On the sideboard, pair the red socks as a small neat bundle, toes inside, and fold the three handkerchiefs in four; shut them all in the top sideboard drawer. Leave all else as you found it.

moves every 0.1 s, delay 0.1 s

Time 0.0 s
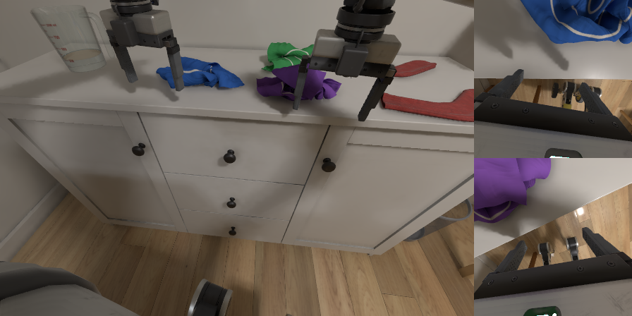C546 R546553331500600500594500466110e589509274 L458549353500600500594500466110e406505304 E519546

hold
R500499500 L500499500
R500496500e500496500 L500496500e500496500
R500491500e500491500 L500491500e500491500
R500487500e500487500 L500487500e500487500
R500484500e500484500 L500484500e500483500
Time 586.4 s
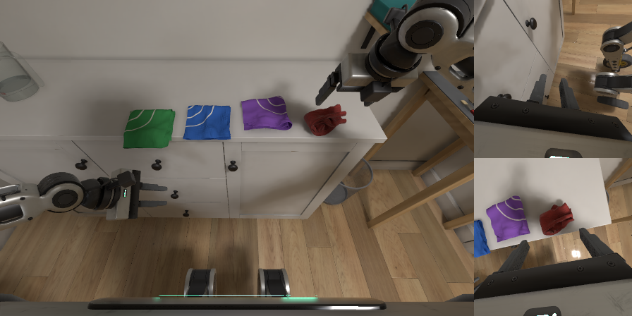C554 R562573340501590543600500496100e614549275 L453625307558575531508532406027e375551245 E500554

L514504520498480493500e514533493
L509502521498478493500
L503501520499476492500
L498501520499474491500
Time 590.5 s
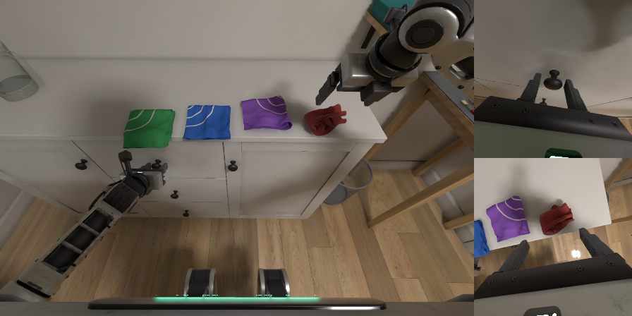C554 R562573340501590543600500496100e614549275 L434641343503558582600500497034e408592232 E500554

L500500500500500500490
L500500500500500500490
L500500500500500500490
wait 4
L500500497
L500500494
L500500492
L500500489
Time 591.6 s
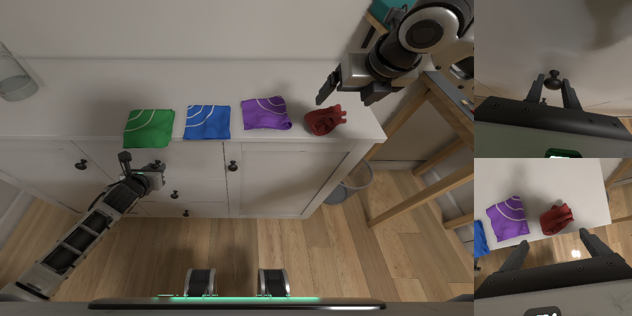C554 R562573340501591542600500496100e614549274 L434641342503558582600500497034e408592231 E500554

L500500484
L500500479
L500500478
L499500481
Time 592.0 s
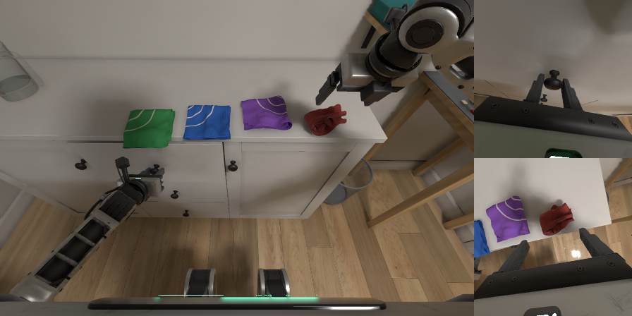C554 R562573340501591543600500496100e614549275 L434641336503557582600500497034e408592227 E500554

L499500490500500500500
hold
hold
L499500488
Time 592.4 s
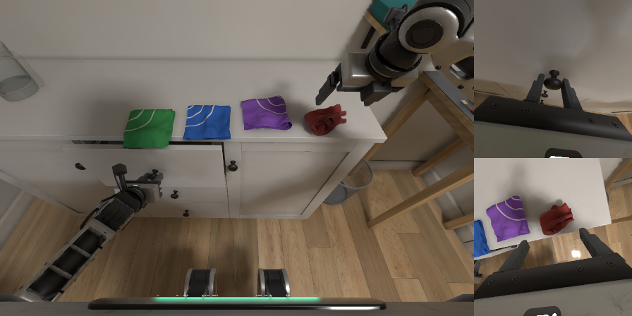C554 R562573340501590543600500496100e614549275 L434641333503557582600500497034e408591222 E500554

L499500476e497493479
L499500469
L499500469
L499500471
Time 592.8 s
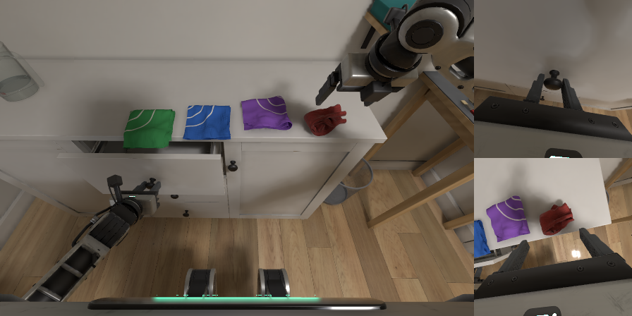C554 R562573340501591543600500497100e614549275 L433641323503557582600500497034e408589215 E500554

L499500471
L499500471
L498500470
L498500470
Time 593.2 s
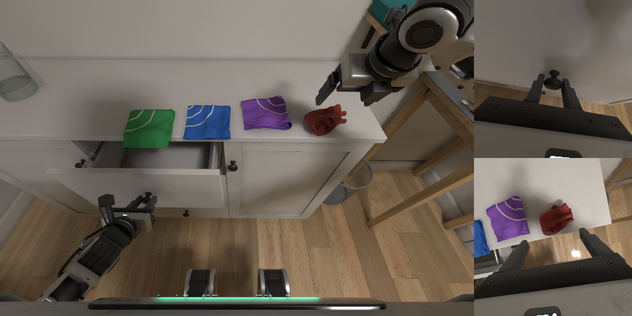C554 R562573340501591542600500496100e614549275 L433641311503557582600500497034e410585203 E500554

L498500471
L498500471
L498500473
L498500482
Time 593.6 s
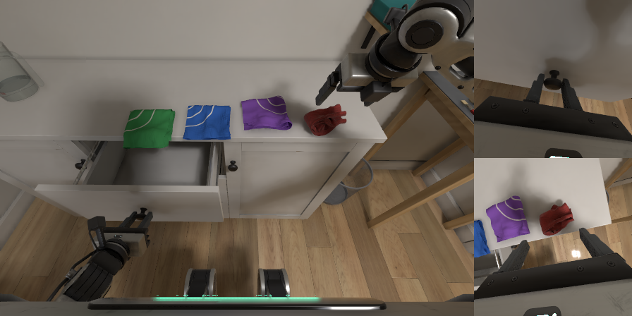C554 R562573340501591542600500496100e614549274 L433641298503557582600500497034e414580191 E500554

hold
hold
hold
L498500494
L499500488
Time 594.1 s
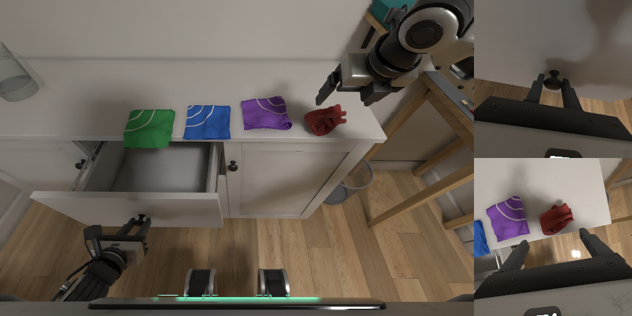C554 R562573340501590543600500496100e614549275 L433641295503557582600500497034e416577187 E500554

L499500484
L499500483
L499500484
L499500485
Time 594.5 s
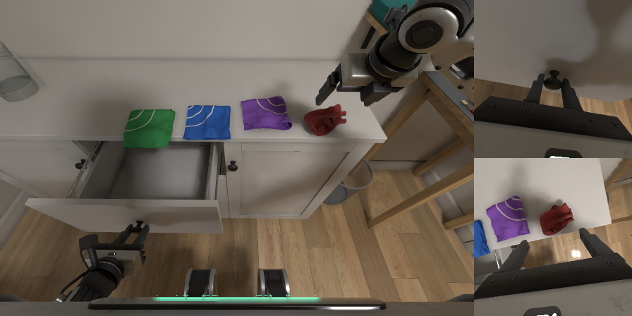C554 R562573340501591542600500496100e614549275 L433641289503557582600500497034e419574182 E500554

L499500490
hold
hold
hold
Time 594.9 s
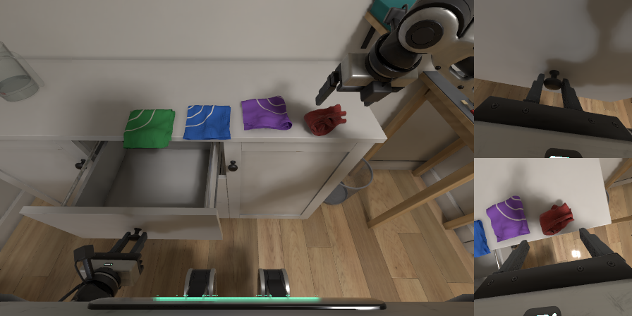C554 R562573340501591543600500496100e614549275 L433641285503557582600500497034e421572179 E500554

L499500495
L499500491
L499500488
L499500488
L499500488
